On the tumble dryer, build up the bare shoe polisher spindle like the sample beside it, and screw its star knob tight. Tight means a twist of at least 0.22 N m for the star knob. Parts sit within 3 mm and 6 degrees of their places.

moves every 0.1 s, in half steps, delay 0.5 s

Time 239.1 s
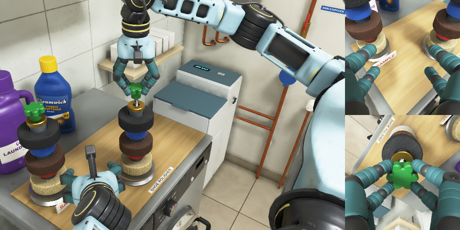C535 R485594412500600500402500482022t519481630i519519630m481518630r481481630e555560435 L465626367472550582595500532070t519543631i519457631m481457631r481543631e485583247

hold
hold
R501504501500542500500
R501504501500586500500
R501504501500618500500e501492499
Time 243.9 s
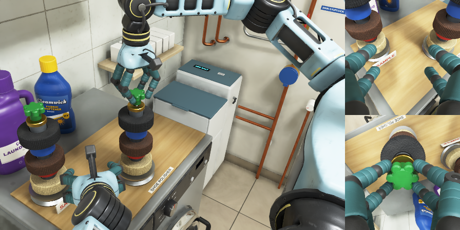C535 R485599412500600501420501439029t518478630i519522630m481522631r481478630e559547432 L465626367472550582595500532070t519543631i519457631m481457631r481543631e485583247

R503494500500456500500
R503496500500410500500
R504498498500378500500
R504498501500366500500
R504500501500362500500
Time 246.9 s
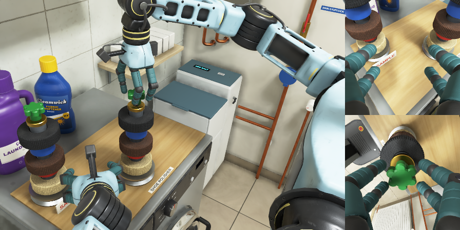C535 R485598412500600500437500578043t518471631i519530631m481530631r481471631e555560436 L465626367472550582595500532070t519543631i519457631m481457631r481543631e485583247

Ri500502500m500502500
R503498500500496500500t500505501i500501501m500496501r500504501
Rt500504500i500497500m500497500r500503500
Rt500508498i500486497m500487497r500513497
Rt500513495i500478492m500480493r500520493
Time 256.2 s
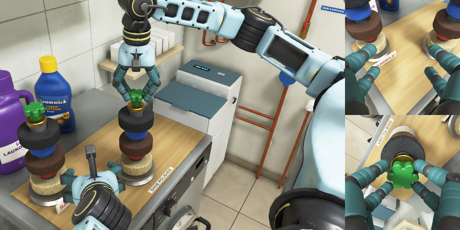C535 R485598412500600500401500489028t519477630i519522630m481521630r481479630e555562437 L465626367472550582595500532070t519543631i519457631m481457631r481543631e485583247

Rt500500501i500500501m500501501r500499501
Rt500506499i500492498m500494498r500509497
Rt500513495i500482493m500484493r500519492
Rt500515494i500476490m500478491r500523490
Rm500479491
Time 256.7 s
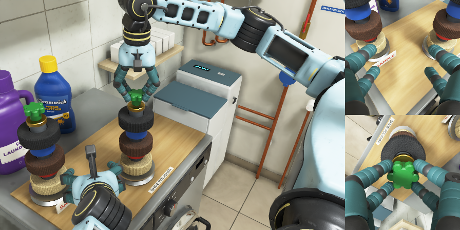C535 R485599412500600500401500487025t519481630i519521630m481519630r481480630e555562437 L465626367472550582595500532070t519543631i519457631m481457631r481543631e485583247

hold
hold
R504498498500546500500
R504498498500592500500e500490497
R503498500500626500500
R503498500500636500500
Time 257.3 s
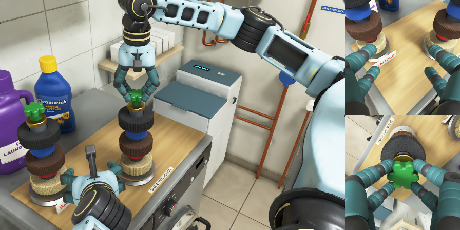C535 R485599412500600500401500487023t519482630i519521631m481519630r481482630e555562437 L465626367472550582595500532070t519543631i519457631m481457631r481543631e485583247

R503498500500638500500
R503498500500638500500
R503498500500638500500
R501498501500638500500
R501498501501640501500
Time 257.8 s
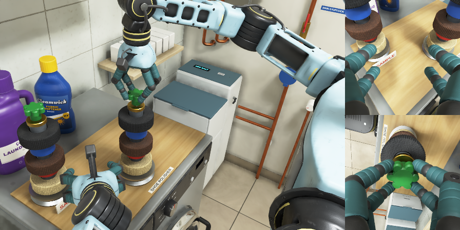C535 R485599412501600500407501538023t519482630i519521631m481519630r481482630e555561437 L465626367472550582595500532070t519543631i519457631m481457631r481543631e485582247

R503498503501640501500e504486498
R503498503501640501500
R503498503500638500500
R503498503500638500500
R503498503500638500500
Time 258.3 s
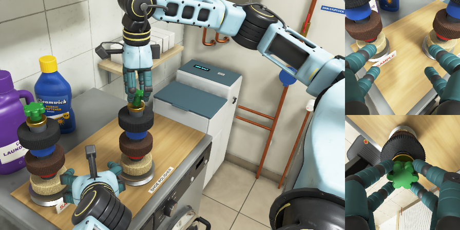C535 R485599412501600499484501599023t519482630i519521631m481518630r481481630e556560436 L465626367472550582595500532070t519543631i519457631m481457631r481543631e485583247

R504498504501640501500
R504498504501640501500
R504498504500640500500e504484496
R506498503500638500500
R506498503500638500500
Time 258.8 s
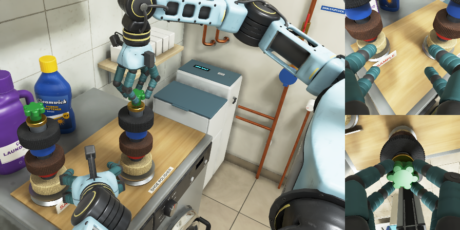C535 R485599412500600500576500565023t519482630i519521631m481518630r481481630e557558436 L465626366472550582595500532070t519543631i519457631m481457631r481543631e485583247

R506498503500638500500
R506498503500640500500
R506498503500640500500
R507498501500640500500
R507498501500638500500
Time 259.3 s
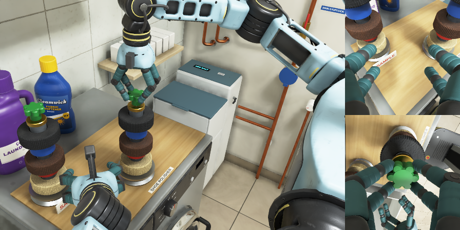C535 R485599412500600500595500468023t519482630i519521631m481518630r481481630e557555436 L465626366472550582595500532070t519543631i519457631m481457631r481543631e485583247

R507498501500638500500
R507498501500638500500e501480490
R507498501500638500500
R506498500500632500500
R506498500500594500500
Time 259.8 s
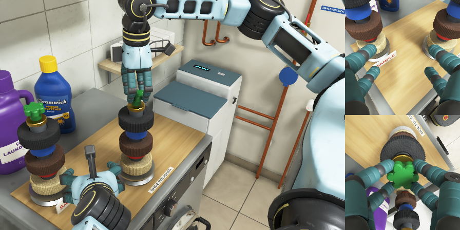C535 R485599412500600500521500402023t519482630i519521631m481518630r481482630e558552435 L465626367472550582595500532070t519543631i519457631m481457631r481543631e485583247

R506498500500550500500
hold
hold
hold
hold
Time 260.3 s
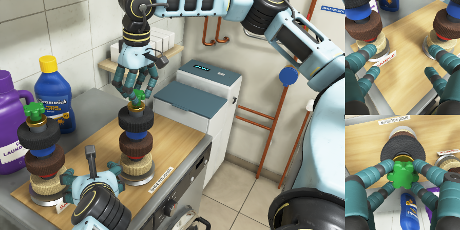C535 R485599412500600500429500429023t519482630i519521631m481518630r481482630e559548434 L465626367472550582595500532070t519543631i519457631m481457631r481543631e485582247

Rt500507498i500488496m500490497r500511497
Rt500499500i500499500m500501500r500501500
Rt500498500i500502500m500502500r500498500
Rt500496500i500504500m500504500r500496500
Rt500491500i500508500m500508500r500491500
Rt500491500i500509500m500510500r500490500
Ri500505500m500507500r500493500
Ri500501500
R503500500500476500500t499499500
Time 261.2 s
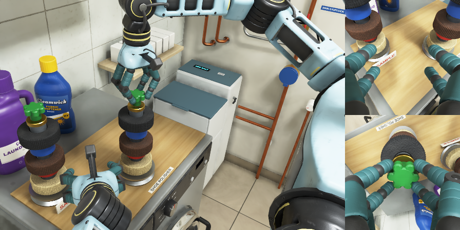C535 R485599412500600500420500439027t519480630i519523631m481521630r481480631e559548433 L465626367472550582595500532070t519543631i519457631m481457631r481543631e485582247

R503500500500434500500t499499501m500500501
R503498500500396500500
R504498501500374500500
R504500501500366500500
R503500500500364500500
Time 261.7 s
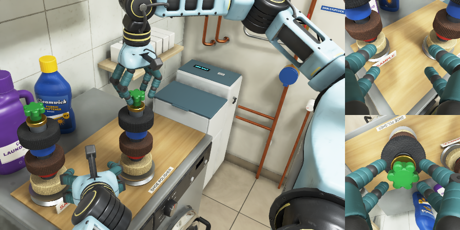C535 R485599412500600500421500439043t519471630i519530631m481530630r481471631e559548433 L465626367472550582595500532070t519543631i519457631m481457631r481543631e485583247

R503500500500364500500
R503498500500366500500
R503500500500366500500
R503498500500366500500
R504500501500364500500
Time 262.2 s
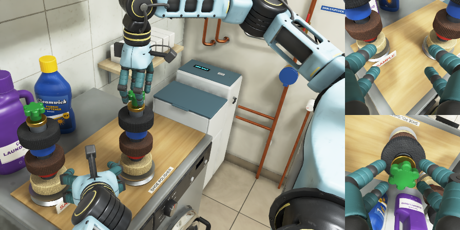C535 R485599412500600500488500401043t518470631i519530631m481530631r481470631e558550434 L465626367472550582595500532070t519543631i519457631m481457631r481543631e485583247

R504498501500364500500e499508501
R504500501500364500500
R503500500500364500500
R503500500499364501500
R503498500499366501500
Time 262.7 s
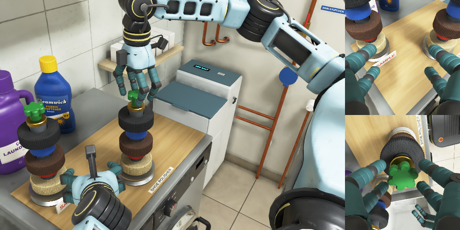C535 R485599412500600500577500437043t518470631i519530631m481530631r481470631e558554436 L465626367472550582595500532070t519543631i519457631m481457631r481543631e485583247

R503498500499366501500
R503500500501366501500
R503500500501364501500
R503500500500364500500
R503498500500364500500
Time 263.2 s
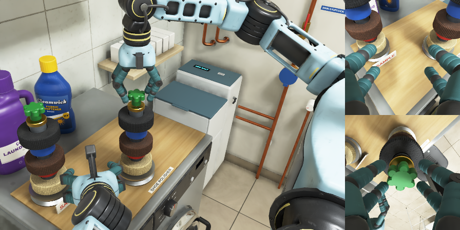C535 R485599412500600499595500532043t518470631i519530631m481530631r481470631e557556436 L465626367472550582595500532070t519543631i519457631m481457631r481543631e485583247

R503498500500364500500
R503498500500364500500
R503500500500366500500e497504497
R504500501500366500500t500503499i500497499m500496499r500503500
R504498501500366500500t500508498i500488498m500488497r500511498
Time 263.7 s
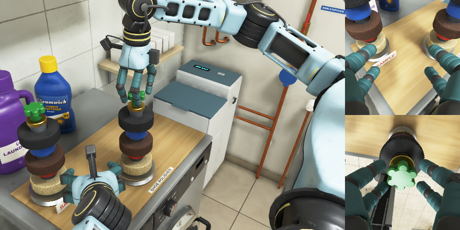C535 R485599412500600500525500597043t518470631i519530631m481530631r481470631e556559437 L465626367472550582595500532070t519543631i519457631m481457631r481543631e485583247

R504498501500388500500t500503500i500495500m500495499r500504500
R503500500500430500500t500509498i500487497m500487497r500513497
R503500500t500498501i500504501m500504501r500496501
Ri500505501
Rt500508501i500503501m500504501r500497501
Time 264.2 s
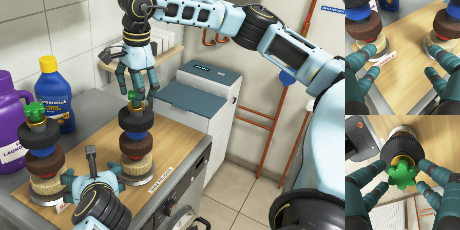C535 R485599412500600500432500573041t518471631i519529631m481528631r481471631e556560436 L465626367472550582595500532070t519543631i519457631m481457631r481543631e485583247

Rt500505499i500492499m500492499r500508499
Rt500511497i500481495m500481495r500519495
Rt500499500i500491500m500492500r500508500
Rt500504499i500496499m500499500r500502500
Rt500511497i500488496m500491497r500511496
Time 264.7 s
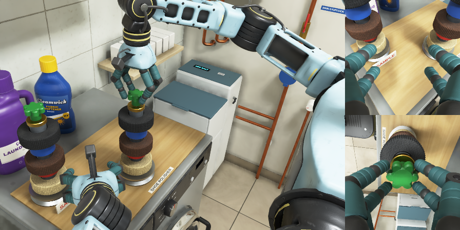C535 R485599412500600500408500540034t518475631i519525631m481524630r481475631e556561437 L465626367472550582595500532070t519543631i519457631m481457631r481543631e485583247

Rt500517494i500479491m500481492r500521491
Ri500478490m500480491r500521491
hold
Rr500519492
Ri500478491m500481492
hold
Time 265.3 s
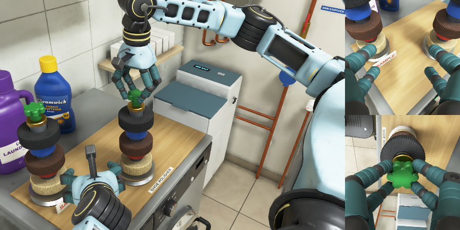C535 R485599412500600500408500540023t518481630i519521631m481519630r481481630e556561437 L465626367472550582595500532070t519543631i519457631m481457631r481543631e485583247

hold
R503498500500544500500
R503498500500590500500
R503498500500622500500
R503498500500632500500
R503498500500634500500
R503498500500636500500e504486498
R501498501500636500500
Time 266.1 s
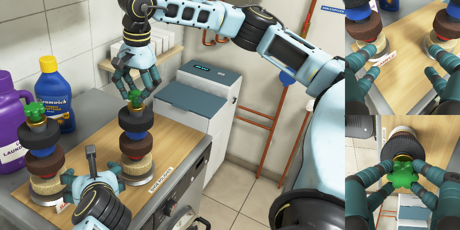C535 R485599412500600500411500545023t518482630i519520630m481518630r481481630e556561437 L465626367472550582595500532070t519543631i519457631m481457631r481543631e485583247

R503498503501636501500
R503498503501636501500
R503498503501636501500
R503498503500636500500
R503498503500636500500
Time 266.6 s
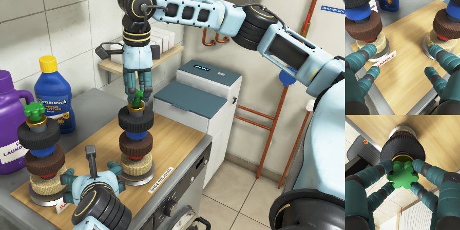C535 R485599412501600500484501599023t518482630i519520630m481518630r481481630e556560436 L465626367472550582595500532070t519543631i519457631m481457631r481543631e485583247

R503498503500636500500
R504498504500636500500
R504498504500636500500
R506498503500636500500e503482494
R506498503500636500500
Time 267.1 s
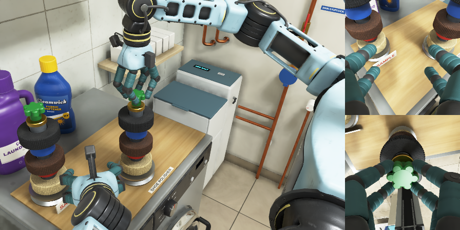C535 R485599412500600500575500566023t518482630i519520630m481518630r481481630e557558436 L465626366472550582595500532070t519543631i519457631m481457631r481543631e485583247

R506498503500636500500
R506498503500636500500
R506498503500636500500
R507498501500636500500
R507498501500634500500
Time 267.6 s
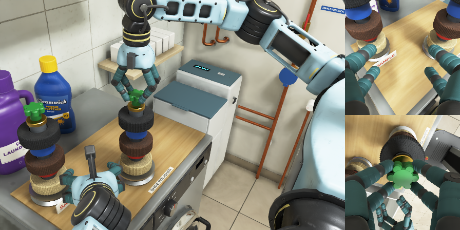C535 R485599412500600499596500472023t518482630i519520630m481518630r481481630e557556436 L465626366472550582595500532070t519543631i519457631m481457631r481543631e485583247

R507498501500634500500
R507498501500636500500
R507498501500636500500
R506498500500628500500e500482489
R506498500500590500500
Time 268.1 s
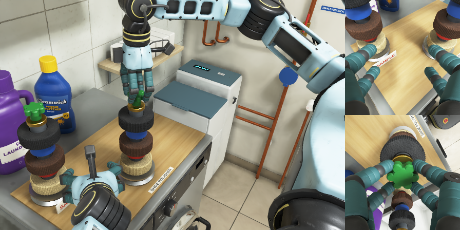C535 R485599412499600500528500404023t518482630i519520630m481519630r481481630e558552435 L465626367472550582595500532070t519543631i519457631m481457631r481543631e485583247

R506498500500548500500
hold
hold
hold
hold
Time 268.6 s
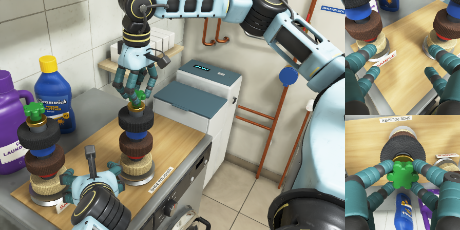C535 R485599412500600501435500424023t518482630i519520630m481519630r481481630e559549434 L465626367472550582595500532070t519543631i519457631m481457631r481543631e485583247

Rt500508498i500488496m500490497r500510497
Rt500501500i500501500m500501500r500501500
Rt500498500i500502500m500502500r500498500
Rt500496500i500504500m500504500r500496500
Rt500490500i500507500m500508500r500491500
Ri500508500m500509500r500490500
Ri500505500m500507500r500493500
Ri500502500m500503500r500497500
R503500500500476500500m500501501r500499501
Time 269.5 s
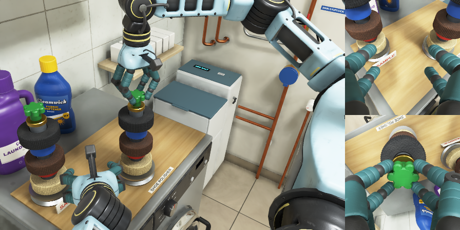C535 R485599412500600501420500440026t519481631i519523631m481521630r481480630e559548433 L465626367472550582595500532070t519543631i519457631m481457631r481543631e485583247

R503500500500434500500
R503498500500394500500
R504498501500374500500
R504498501500366500500
R503500500500366500500
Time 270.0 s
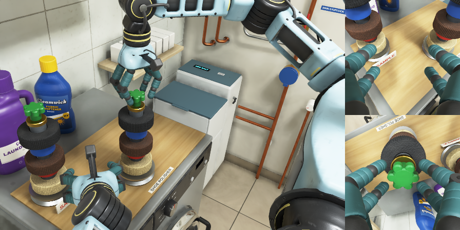C535 R485599412500600501420500440043t519471631i519530631m481530630r481471630e559548433 L465626367472550582595500532070t519543631i519457631m481457631r481543631e485583247

R503500500500364500500
R503500500500364500500
R503500500500364500500
R503498500500364500500
R504500501500364500500
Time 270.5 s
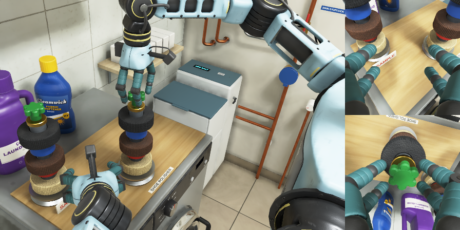C535 R485599412500600500478500402043t519471631i519530631m481530631r481470631e558551434 L465626367472550582595500532070t519543631i519457631m481457631r481543631e485583247

R504498501500364500500e499508501
R503500500500364500500
R503500500500364500500
R503500500500366500500
R503498500499366501500
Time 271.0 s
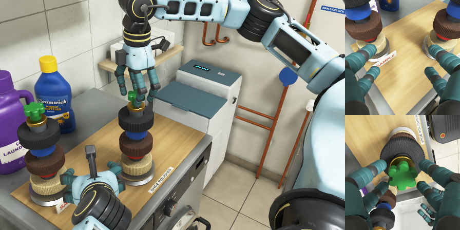C535 R485599412500600500571500430043t519471631i519530631m481530631r481470631e558554436 L465626367472550582595500532070t519543631i519457631m481457631r481543631e485583247

R503498500499364501500
R504500501500364500500
R503498500501364501500
R503500500500364500500
R503498500500364500500
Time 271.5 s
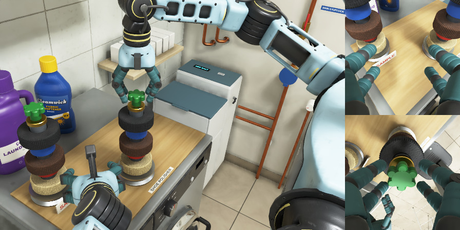C535 R485599412500600500597500522043t519471631i519530631m481530631r481470631e557557436 L465626367472550582595500532070t519543631i519457631m481457631r481543631e485583247

R503500500500364500500
R503498500499364501500e496504499
R504500501500364500500
R504500501500364500500t500502500i500496500m500495499r500504499
R503500500500366500500t500509498i500486497m500485496r500515496
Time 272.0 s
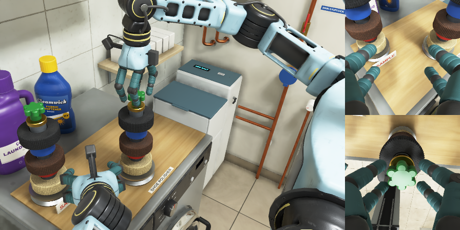C535 R485599412500600500533500594043t519471631i519530631m481530631r481470631e556559436 L465626367472550582595500532070t519543631i519457631m481457631r481543631e485583247

R503498500500388500500t500504500i500494499m500493499r500507499
R503498500500432500500t500511498i500484496m500483496r500517496
R503498500500470500500t500496502i500505502m500506502r500494502
Rt500496501i500507502m500509502r500493502
Rt500502500i500495500m500496500r500505500
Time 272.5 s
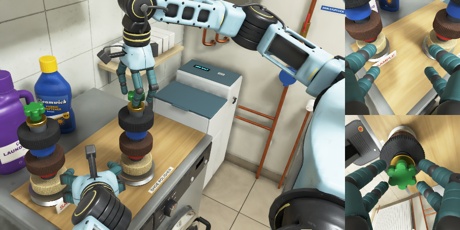C535 R485599412500600500438500579042t519471631i519529631m481529631r481471631e556561437 L465626367472550582595500532070t519543631i519457631m481457631r481543631e485583247

Rt500515495i500478492m500477492r500522492
Rt500525490i500464483m500463482r500536483
Rt500499501i500499500m500499500r500501500
Rt500508498i500485495m500486495r500516495
Rt500517494i500472487m500473487r500528487
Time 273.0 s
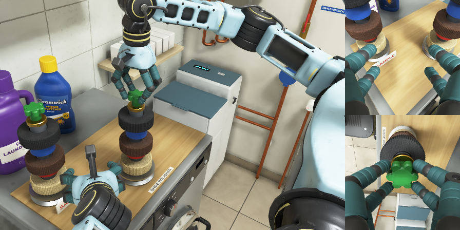C535 R485599412500600500408500539032t519475631i519523631m481523631r481477630e555562437 L465626367472550582595500532070t519543631i519457631m481457631r481543631e485583247

Rt500523490i500465481m500465481r500536480
hold
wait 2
R504500498500546500500
R504500498500592500500
R504500498500626500500
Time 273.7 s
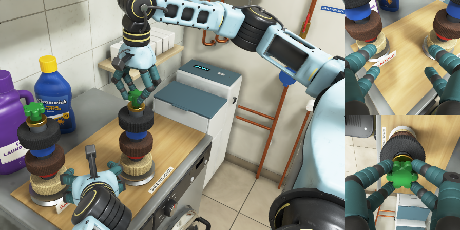C535 R485599412500600500408500539022t519481630i519519630m481518630r481482630e555562437 L465626367472550582595500532070t519543631i519457631m481457631r481543631e485583247

R503502500500636500500
R503502500500640500500e504488498
R503502500500640500500
R503502500500640500500
R501502501500640500500
R501504501500640500500
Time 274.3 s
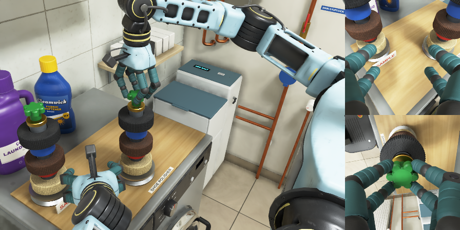C535 R485599412501600500432500573022t519481630i519519630m481518630r481482630e556561437 L465626367472550582595500532070t519543631i519457631m481457631r481543631e485583247

R501504501501640501500
R503504503501640501500
R503504503500640500500
R503506503500640500500
R503506503500640500500
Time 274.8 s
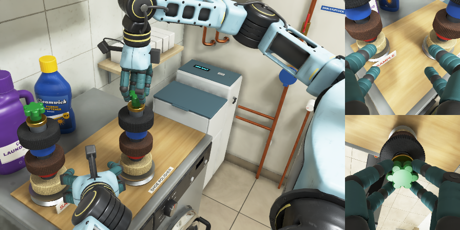C535 R485599412501600500527500596022t519481630i519519630m481518630r481482630e556559436 L465626367472550582595500532070t519543631i519457631m481457631r481543631e485583247

R504506504500640500500e503486497
R504506504500640500500
R504506504500640500500
R504506504500640500500
R506506503500640500500
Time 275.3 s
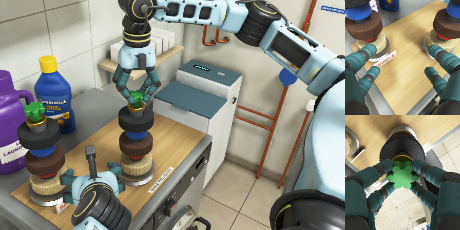C535 R485599411500600500597500526022t519481630i519519630m481518630r481482630e557557436 L465626366472550582595500532070t519543631i519457631m481457631r481543631e485583247

R506506503500640500500
R506506503501642499500
R506506503500638500500
R506506503500624500500
R507506501500606500500
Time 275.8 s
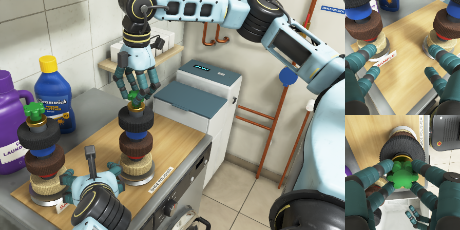C535 R485599412499600500571500430022t519481630i519519630m481518630r481482630e558554436 L465626366472550582595500532070t519543631i519457631m481457631r481543631e485583247

R507506501499584499500e500488494
R507506501499564499500
R506506500500544500500i501466481r501533481
R506506500500530500500
R506506500500518500500
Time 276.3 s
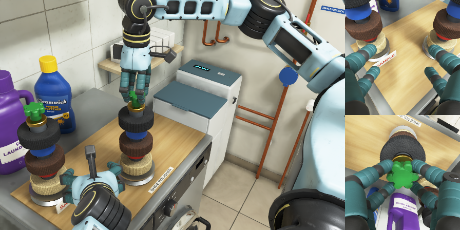C535 R485599412499600501479500402022t519481630i519518630m481518630r481482630e558552435 L465626367472550582595500532070t519543631i519457631m481457631r481543631e485583247

hold
hold
hold
Rt500517494i501474488m501473487r501525488
Rt500506498i500491497m500490497r500509497
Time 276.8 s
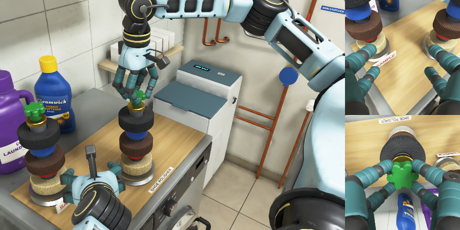C535 R485600412500600500438500421022t519480630i519518630m481519630r481483630e559549434 L465626367472550582595500532070t519543631i519457631m481457631r481543631e485582247

Rt500499500i500501500m500501500r500499500
Rt500497500i500503500m500503500r500497500
Rt500495500i500505500m500504500r500495500
Rt500491500i500510500m500509500r500489500
Rt500492501i500510501m500509500r500489501
Rt500496501i500507501m500506500r500492501
Rt500499501i500503501
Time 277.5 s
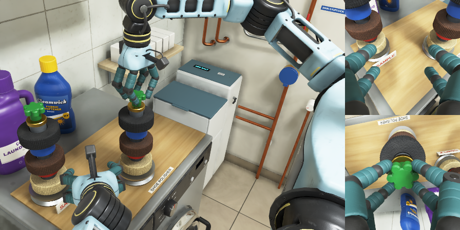C535 R485600412500600500435500424025t519479630i519520630m481521631r481482630e559549434 L465626367472550582595500532070t519543631i519457631m481457631r481543631e485582247

Rr500499500
hold
hold
hold
R504476501t500494500i500506500m500506500r500494500
